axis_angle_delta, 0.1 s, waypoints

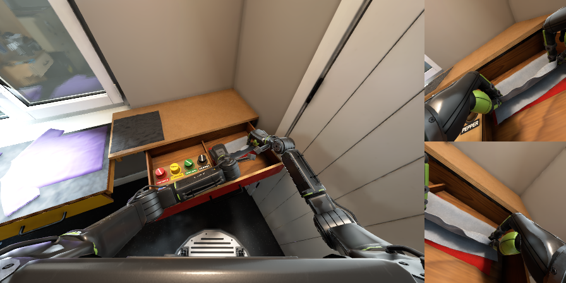R 588 -204 50, 25 18 -95, 89 34 29, 0, tips 13 40 124, 23 47 125, 9 51 126, -10 43 56, -22 42 51. L 506 -47 50, 32 -3 -95, -89 -34 -29, 0, tips 15 -39 125, 24 -48 125, 5 -47 126, -10 -43 56, -22 -42 51. Base. Head 0 50. Camera 99 -2 653, 64 0 -77, 0 -100 0

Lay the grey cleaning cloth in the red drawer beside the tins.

right position: -0.3 -0.1 -0.6; rotation: 0.92 0.08 -0.37 0.3; thumb: 0.4 2.2 -0.9; index: -0.2 -1.0 -0.5; middle: -0.3 -1.1 -0.6; ring: 0.0 0.0 0.0; little: 0.0 0.0 0.0
left position: -0.4 -0.3 -0.6; rotation: 0.49 -0.87 -0.04 1.6; gripper: 0.0; thumb: 0.2 -2.2 -0.9; index: -0.4 1.1 -0.5; middle: -0.1 1.0 -0.6; ring: 0.0 0.0 0.0; little: 0.1 0.1 0.1
base: 0.0 0.0 0.0
head: 0.2 -0.1
